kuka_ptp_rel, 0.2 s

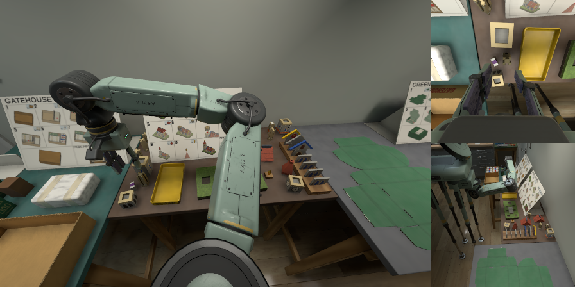R joints 23 107 -71 113 -67 101 -85, 558 249 976, 0 0 -100, -2 -100 0, 46. Torso joints 610. Base. Head -5 43. Camera 239 -8 1345, 73 -6 -68, -9 -100 0

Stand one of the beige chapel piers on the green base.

PTP_REL {A1 1.18, A2 -1.42, A3 -1.75, A4 0.96, A5 -1.93, A6 -1.20, A7 -1.10}
GRIP(40.0)
